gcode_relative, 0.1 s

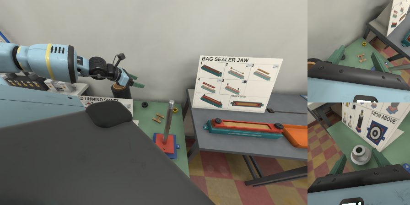R 158 278 116, -14 83 -55, 99 17 1, 78. L 425 470 336, 79 -17 -59, -22 -97 -2, 81. Base. Head 46 45. Camera 149 59 660, 49 51 -71, 72 -69 0

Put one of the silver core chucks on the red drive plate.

T1 G91 G1 X-1.7 Y7.8 Z-6.5 A0.0 B0.0 C-0.2 S78.0
